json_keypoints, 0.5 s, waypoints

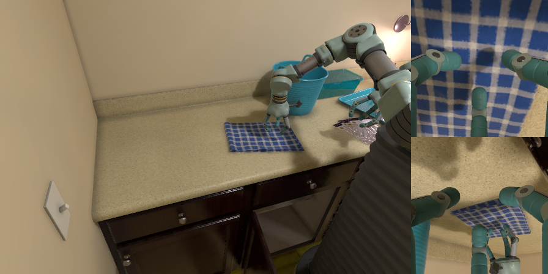R 351 8 151, 27 32 -91, -37 90 21, 47, tips 0 -31 147, 27 16 147, -27 16 147. L 496 290 60, 3 -12 -99, -94 -35 1, 46, tips 0 34 146, 25 -15 145, -25 -15 145. Camera -286 857 674, 77 -23 -59, -28 -96 1
{"right": {"points": [318.6, -31.3, 260.2, 363.8, -22.7, 144.4, 338.8, 37.8, 158.5], "thumb": [0.0, -31.3, 146.8], "index": [27.5, 15.5, 146.6], "middle": [-27.5, 15.5, 146.6]}, "left": {"points": [492.2, 303.9, 178.6, 465.6, 278.4, 59.8, 527.1, 301.2, 59.2], "thumb": [0.0, 33.8, 145.8], "index": [25.4, -14.8, 145.2], "middle": [-25.1, -14.8, 145.2]}}

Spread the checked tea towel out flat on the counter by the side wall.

{"right": {"points": [318.6, -31.5, 260.2, 363.7, -22.8, 144.4, 338.9, 37.4, 158.4], "thumb": [0.0, -31.1, 146.4], "index": [27.7, 15.5, 147.1], "middle": [-27.7, 15.5, 147.0]}, "left": {"points": [462.2, 276.3, 180.1, 425.4, 262.1, 60.7, 497.4, 240.8, 64.8], "thumb": [0.0, 35.4, 147.0], "index": [30.3, -17.4, 147.0], "middle": [-30.8, -18.1, 146.8]}}
